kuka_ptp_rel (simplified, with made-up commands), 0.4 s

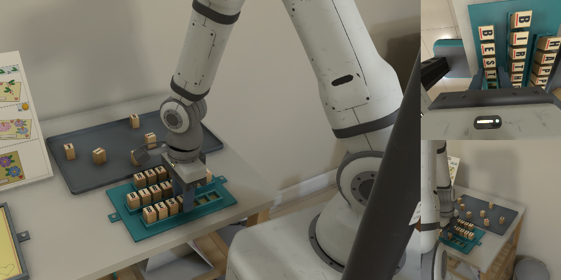R joints -36 28 136 0 16 -60, 348 207 39, -1 0 -100, 100 9 -1, 34. Torso joints 482. Base. Camera -284 480 670, 73 -38 -57, -43 -90 5

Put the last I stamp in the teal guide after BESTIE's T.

PTP_REL {A1 0.30, A2 -3.18, A3 -2.22, A4 0.14, A5 5.50, A6 4.20}
